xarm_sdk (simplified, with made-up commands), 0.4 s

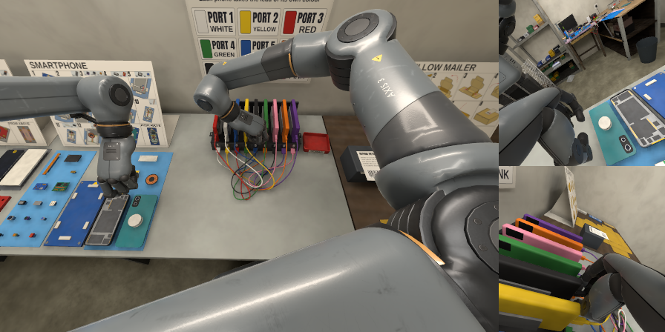R 537 -175 90, 12 -15 -98, -57 -82 6, 13, tips 17 32 124, 25 62 125, 6 61 125, -13 40 66. L 434 215 146, 2 9 -100, 98 -22 0, 8, tips 18 -29 108, 25 -63 109, 6 -44 75, -13 -40 66. Base. Head -17 56. Camera 118 -21 578, 53 -17 -83, -30 -95 0
right.set_servo_cartesian([537.2, -175.0, 90.5, 176.4, -10.6, -33.9])
right.set_gripper_position(119)
right.move_thumb(16.8, 31.7, 123.9)
right.move_index(24.9, 62.0, 124.6)
right.move_middle(5.6, 61.3, 124.6)
right.move_ring(-13.1, 40.3, 66.5)
left.set_servo_cartesian([433.7, 215.2, 146.5, -179.9, -5.1, 77.2])
left.set_gripper_position(75)
left.move_thumb(17.6, -28.6, 108.0)
left.move_index(25.4, -63.2, 108.8)
left.move_middle(5.6, -44.0, 74.7)
left.move_ring(-13.1, -40.0, 66.3)
base.move(0.0, 0.0, 0.0)
head.move(-17.4, 56.4)

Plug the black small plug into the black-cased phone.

right.set_servo_cartesian([535.3, -175.2, 96.3, 176.3, -10.5, -34.0])
right.set_gripper_position(164)
right.move_thumb(17.1, 29.3, 123.8)
right.move_index(24.6, 62.3, 124.5)
right.move_middle(5.6, 66.6, 124.7)
right.move_ring(-13.4, 40.2, 66.3)
left.set_servo_cartesian([433.5, 215.3, 146.6, -179.9, -5.1, 77.2])
left.set_gripper_position(70)
left.move_thumb(17.5, -28.8, 107.9)
left.move_index(25.0, -62.4, 108.7)
left.move_middle(5.6, -43.3, 74.6)
left.move_ring(-13.3, -40.4, 66.0)
base.move(-0.2, 0.0, 0.0)
